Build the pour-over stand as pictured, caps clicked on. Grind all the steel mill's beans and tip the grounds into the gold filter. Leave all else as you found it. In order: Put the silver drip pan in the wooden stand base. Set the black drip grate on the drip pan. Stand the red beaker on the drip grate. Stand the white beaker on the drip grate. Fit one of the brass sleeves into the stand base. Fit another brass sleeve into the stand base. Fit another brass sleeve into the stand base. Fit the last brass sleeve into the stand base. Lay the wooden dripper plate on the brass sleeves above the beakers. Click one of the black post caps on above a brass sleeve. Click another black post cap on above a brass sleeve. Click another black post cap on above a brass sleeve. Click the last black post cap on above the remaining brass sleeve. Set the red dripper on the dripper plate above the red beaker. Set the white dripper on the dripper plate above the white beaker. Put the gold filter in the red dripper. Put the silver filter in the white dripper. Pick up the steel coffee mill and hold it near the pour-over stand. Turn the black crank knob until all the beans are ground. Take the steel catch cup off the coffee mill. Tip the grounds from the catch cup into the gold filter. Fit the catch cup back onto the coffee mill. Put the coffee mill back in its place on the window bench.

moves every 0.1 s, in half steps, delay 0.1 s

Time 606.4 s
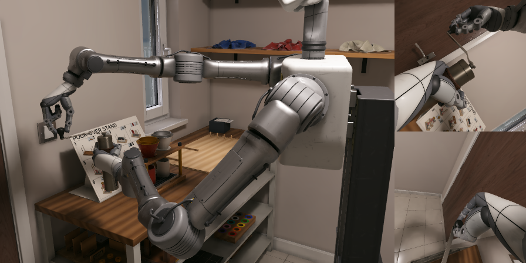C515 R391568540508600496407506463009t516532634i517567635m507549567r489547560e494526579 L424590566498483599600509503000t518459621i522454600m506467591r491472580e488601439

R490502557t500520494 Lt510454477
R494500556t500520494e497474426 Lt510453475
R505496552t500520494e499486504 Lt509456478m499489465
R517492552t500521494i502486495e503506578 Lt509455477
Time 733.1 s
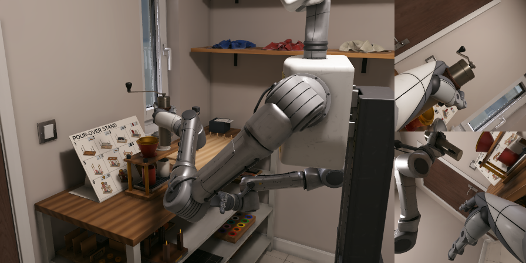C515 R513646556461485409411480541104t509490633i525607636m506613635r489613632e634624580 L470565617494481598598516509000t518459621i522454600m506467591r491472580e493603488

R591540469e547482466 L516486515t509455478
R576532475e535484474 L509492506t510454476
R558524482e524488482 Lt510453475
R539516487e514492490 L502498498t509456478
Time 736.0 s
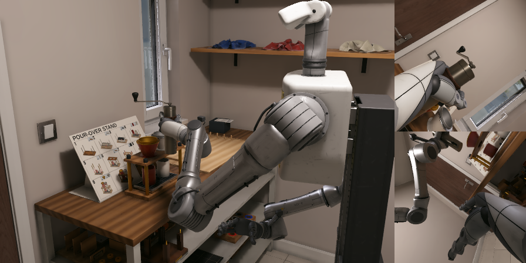C515 R535671549462484409411480541104t509490633i525607636m506613635r489613632e643634572 L473579620494482598598516509000t518459621i522454600m506467591r491472580e495617490

R502540498e500544500 L503538496t510454476e496540501
R500540498e500544502 L501540496t510453475e496540501
R500540498e500542502 L501538496t509457479e496540501
R500536498e502542502 L503532496t509455478i499498457e495536503
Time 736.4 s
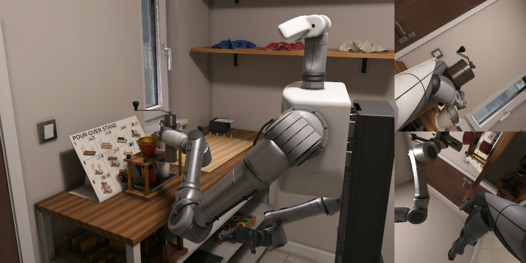C515 R535680549462485409411480541104t509490633i525607636m506613635r489613632e643643572 L473588620494482598598516509000t518459621i522454600m506467591r491472580e494626490

R502522498e506532501 L503520496t510454476e491528505
Re506516501 Lt510453475e493510503
Lt509456478
Lt509455477
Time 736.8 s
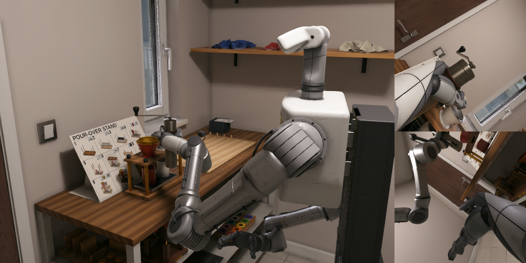C515 R535683549462485409411480541104t509490633i525607636m506613635r489613632e644647572 L473590620494481598598516509000t518459621i522454600m506467591r491472580e494630490

Lt510454476m499489465
L500498498t510453475
Lt509457479 B500499500
Lt509455478 B500496498
Lt510454476r500483471 B501490496
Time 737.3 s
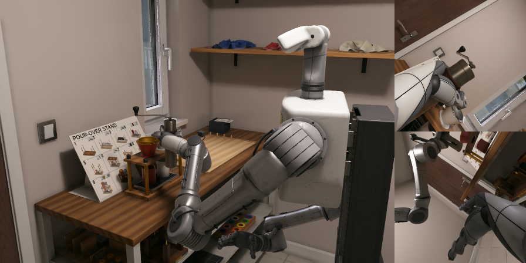C515 R535683549462485409411480541104t509490633i525607636m506613635r489613632e644647572 L473591620494482598598516509000t518459621i522454600m506467591r491472580e494630490

Lt510453475m500489465 B502484494
Lt509456478 B503477492
Lt509455477 B503472489
Lt510454476 B503466487
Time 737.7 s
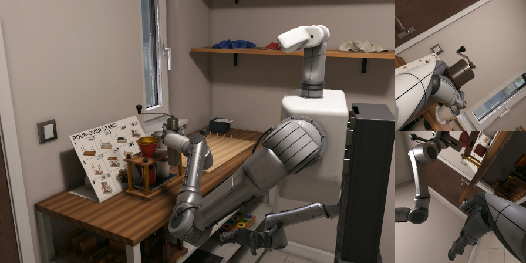C515 R537683557460485410412480542104t509490633i525607636m506613635r489613632e648647580 L477591629496481598599515507000t518459621i522454600m506467591r491472580e495630502

Lt510453475 B503461485
Lt509457479 B504455483
Lt509455478 B505450481
Lt510454476 B505446479
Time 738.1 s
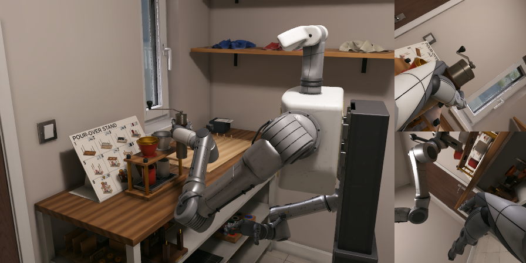C515 R544683576456485412414480546104t509490633i525607636m506613635r489613632e656647595 L487590651500481598599516503000t518459621i522454600m506467591r491472580e499630525

Lt510453475 B505442478
Lt509456478 B505438476
Lt509455477 B506435475
Lt510454476 B506433474
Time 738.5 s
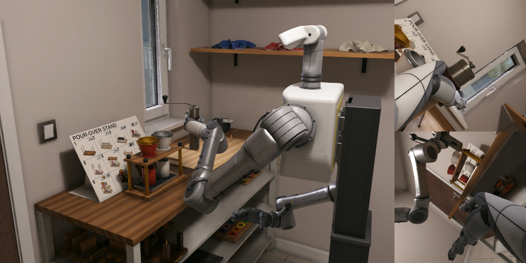C515 R555683604450485415417480552104t509490633i525607636m506613635r489613632e668647616 L503591683507481598599516496000t518459621i522454600m506467591r491472580e507630556

Lt510453475 B506430473
Lt509457479 B506428472
Lt509455478r501483471 B506427472
Lt510454476 B506425471
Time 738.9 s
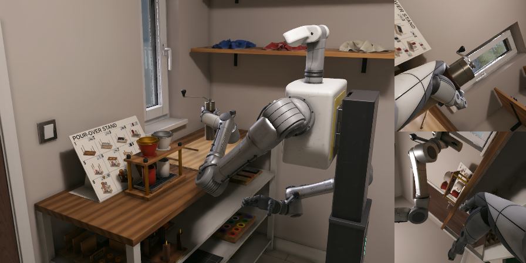C515 R568683632444485418421480558104t509490633i525607636m506613635r489613632e679647633 L521591714514482597598516489000t518459621i522454600m506467591r491472580e515630583

Lt510453475 B506424471
Lt509456478 B506425471
Lt509455477 B506426471
Lt510454476 B506427472
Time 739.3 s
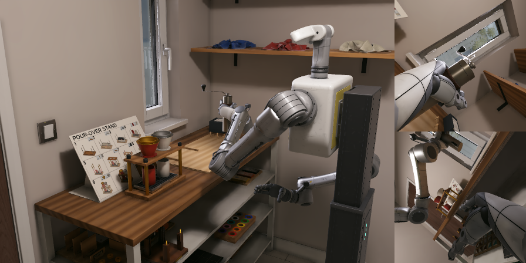C515 R587683664438485423426480564104t509490633i525607636m506613635r489613632e698647656 L547591750522482596597516481000t518459621i522454600m506467591r491472580e530630620

Lt510453475 B506428473
Lt509457479 B506431473
Lt509455478 B506434474
Lt510454476 B505436475
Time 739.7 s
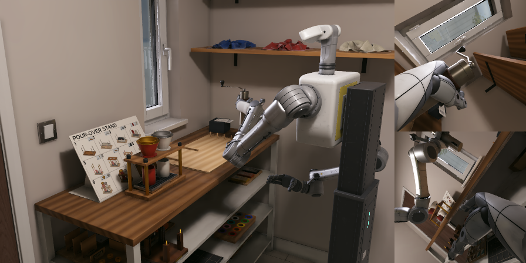C515 R607683694432485429432480570104t509490633i525607636m506613635r489613632e717647676 L575591782530482594595516473000t518459621i522454600m506467591r491472580e547630654

R499498496 Lt510453475 B505439477
Lt509456478 B505443478
Lt509455477 B505448480
Lt510454476 B504453482
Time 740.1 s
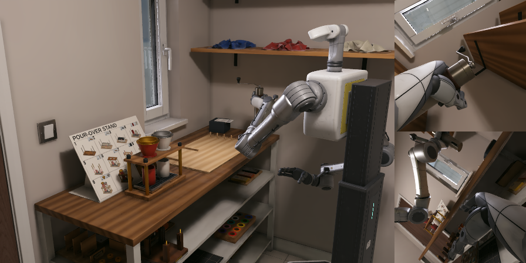C515 R628683720426485434437480575104t509490633i525607636m506613635r489613632e739647695 L603591811537482591593516466000t518459621i522454600m506467591r491472580e567630687

Lt510453475 B504458484
Lt509457479 B504463486
Lt509455478 B503469488
Lt510454476 B502474490
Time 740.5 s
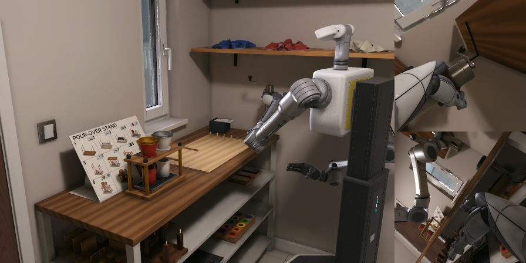C515 R642683735423485438441480578104t509490633i525607636m506613635r489613632e750647705 L621591827541482589591516462000t518459621i522454600m506467591r491472580e579630704

Lt510453475 B502480492
Lt509456478 B502486495
Lt509455477 B501493497
Lt510454476
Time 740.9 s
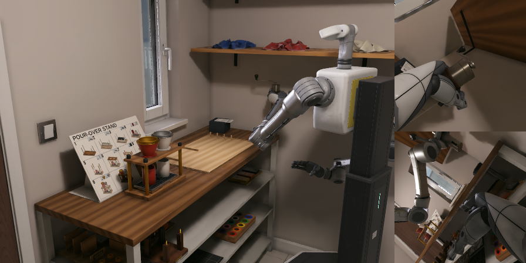C515 R648683741422484439442480579104t509490633i525607636m506613635r489613632e755647708 L629591834543482589590516460000t518459621i522454600m506467591r491472580e583630710

Lt510453475i500499457
Lt509457479
Lt509455478
Lt510454476 B500501500
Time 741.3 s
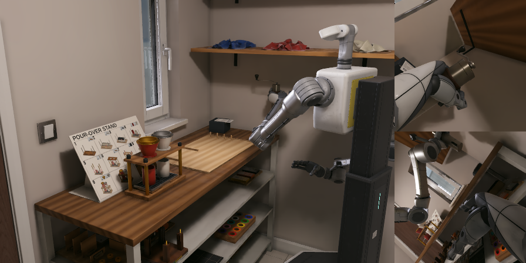C515 R648683741422485439442480579104t509490633i525607636m506613635r489613632e755647708 L629591833543481588590515460000t518459621i522454600m506467591r491472580e583630711

Lt510453475 B497507503
Lt509456478 B496511505
Lt509455477
L495494491t510454476
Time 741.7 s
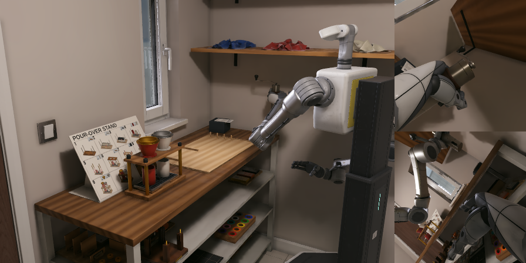C515 R646683738423485439442480579104t509490633i525607636m506613635r489613632e753647706 L627591830542481589590516460000t518459621i522454600m506467591r491472580e581630707

Lt510453475i499498457
Lt509457479m500489465
Lt509455478
Lt510454476
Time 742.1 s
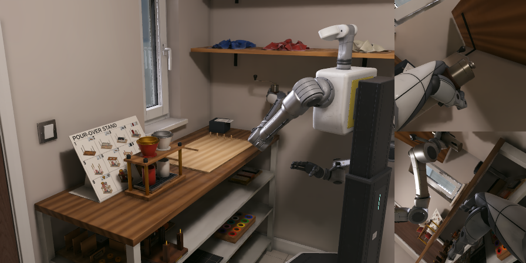C515 R647683739423484439442480579104t509490633i525607636m506613635r489613632e753647706 L627591831542482589590516460000t518459621i522454600m506467591r491472580e582630707

Lt510453475
Lt509456478
Lt509455477
Lt510454476
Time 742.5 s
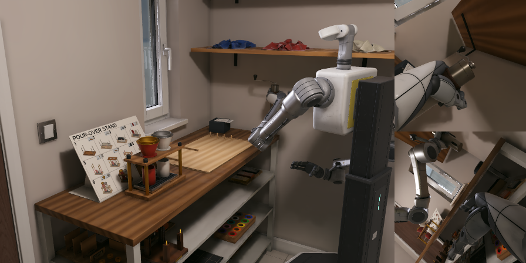C515 R646683738423485439442480579104t509490633i525607636m506613635r489613632e753647706 L626591830542481589591516460000t518459621i522454600m506467591r491472580e582630707

Lt510453475
Lt509457479
Lt509455478
Lt510454476
Lt510453475
Lt509456478
Lt509455477
Lt510454476
